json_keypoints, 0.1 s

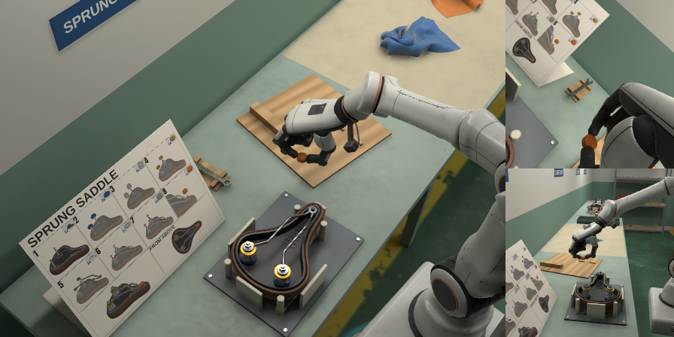R 537 -39 119, 5 1 -100, 93 37 5, 9, tips 24 45 154, 25 86 156, 9 64 89, -14 61 79, -31 59 72. Base. Camera -50 730 1256, 44 -45 -77, -72 -70 -1
{"arm": {"points": [531.1, -40.4, 239.1, 523.5, -44.8, 118.6, 550.1, -34.1, 120.0], "thumb": [24.3, 45.0, 153.8], "index": [25.1, 86.4, 155.9], "middle": [9.1, 63.6, 88.9], "ring": [-14.2, 60.9, 79.5], "little": [-31.0, 59.2, 72.1]}, "base": [0.0, 0.0, 0.000]}

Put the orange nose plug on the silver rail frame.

{"arm": {"points": [495.8, -12.4, 256.8, 490.4, -15.2, 136.5, 507.6, -4.9, 137.2], "thumb": [24.7, 51.1, 151.4], "index": [26.4, 80.5, 153.6], "middle": [9.1, 63.7, 88.8], "ring": [-14.4, 61.3, 79.1], "little": [-30.4, 59.1, 72.1]}, "base": [0.1, 0.0, 0.000]}
